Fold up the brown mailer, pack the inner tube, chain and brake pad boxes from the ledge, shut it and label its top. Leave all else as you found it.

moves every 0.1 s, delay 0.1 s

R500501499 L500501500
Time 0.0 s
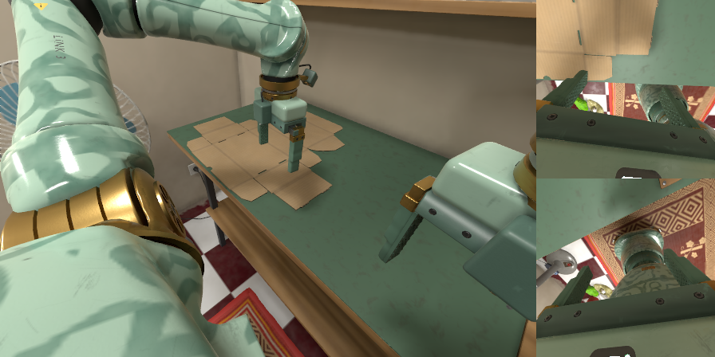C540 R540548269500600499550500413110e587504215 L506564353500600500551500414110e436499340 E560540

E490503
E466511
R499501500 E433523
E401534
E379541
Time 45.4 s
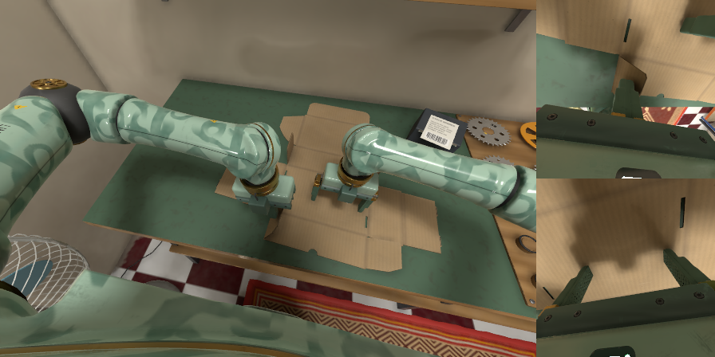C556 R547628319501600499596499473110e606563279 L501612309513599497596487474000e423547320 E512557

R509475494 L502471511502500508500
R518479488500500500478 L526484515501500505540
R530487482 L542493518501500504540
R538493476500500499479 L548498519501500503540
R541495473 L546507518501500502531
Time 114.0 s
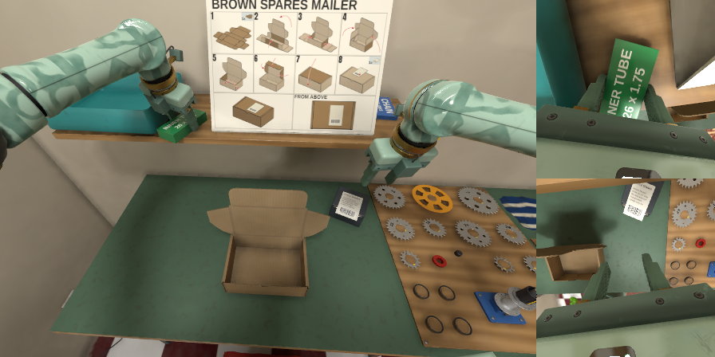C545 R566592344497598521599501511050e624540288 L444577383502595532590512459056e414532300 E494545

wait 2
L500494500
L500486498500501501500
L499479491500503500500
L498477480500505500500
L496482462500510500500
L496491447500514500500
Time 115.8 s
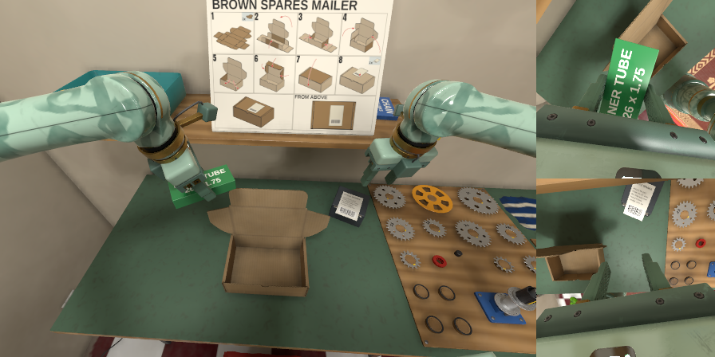C545 R566592344497598520599501511050e624540288 L473586330520595524544514411056e396539290 E494545

L539543487500514499500
L537546490500513500500
L534549493500512500500
L529551498501511499500
L522554502501511499500
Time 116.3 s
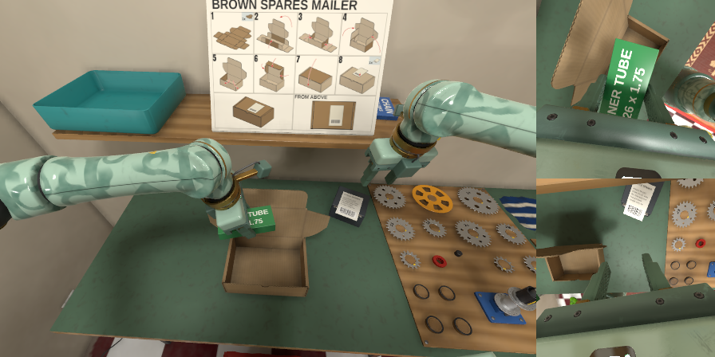C545 R566592344497598520599501511050e624540288 L493611325525595518520513403056e411558295 E494545

L516556505501511499500
L511557507501510499500
L506556508501509500500
L502552506501506500500
L500543503501503500500
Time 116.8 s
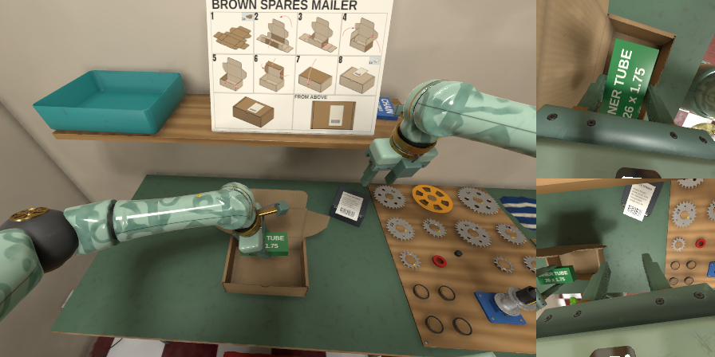C545 R566592344497598520599501511050e624540288 L500641329529595512501513401056e421575291 E494545

L499526501
L499509501
hold
hold
hold
hold
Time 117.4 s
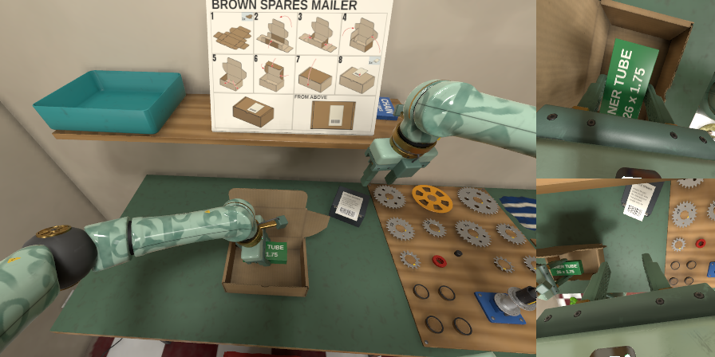C545 R566592344497598520599501511050e624540288 L500650329529595513499513401056e423578289 E494545

L499501500
hold
L499501500
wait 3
L501509501
L502519503
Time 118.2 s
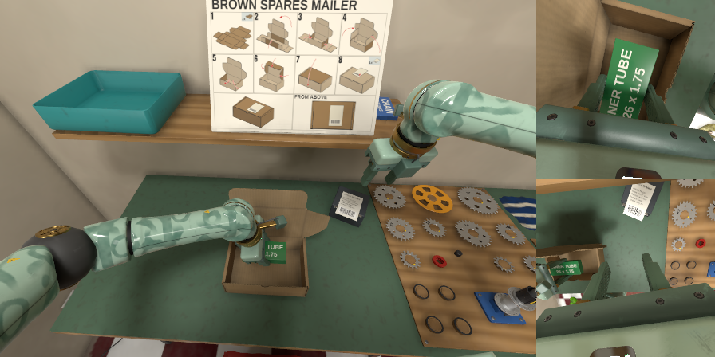C545 R566592344497598520599501511050e624540288 L499651330529595513500513401056e423579289 E494545

L502527502500499499500
L501530501
L500531500500500500500
L500531499
L500528499
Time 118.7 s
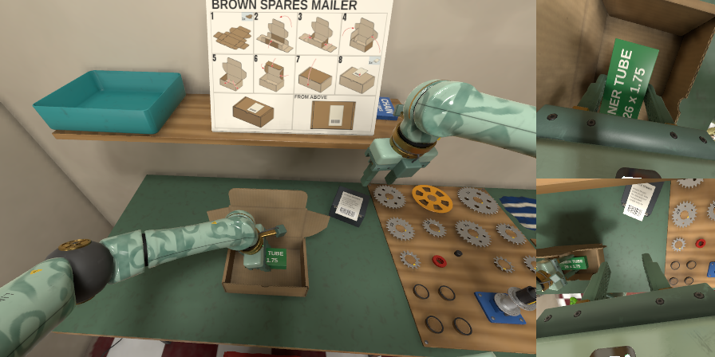C545 R566592344497598520599501511050e624540288 L500666330530595512500512401056e431586286 E494545

L500524499
L499517500
L500511500
hold
L500502499500500500511
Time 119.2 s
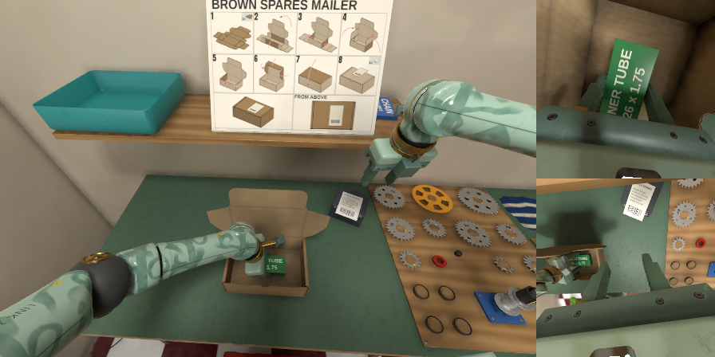C545 R566592344497598520599501511050e624540288 L500676330529595512500513401056e435589283 E494545

hold
hold
L500501500
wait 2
R515483510506501501518 L497490498
R529464520512503502534 L494479497
